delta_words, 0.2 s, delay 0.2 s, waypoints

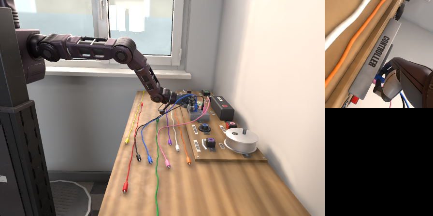R 178 362 942, 75 30 -59, 63 -4 78, 0, tips 13 31 89, 15 49 91, 5 38 53, -8 36 47, -18 35 43. Base. Camera 420, 1 36 93, 100 -3 0

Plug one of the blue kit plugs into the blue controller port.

R down 2 tipaway 0t505524482i507474480m500500500r500498502l501499501 B500500500
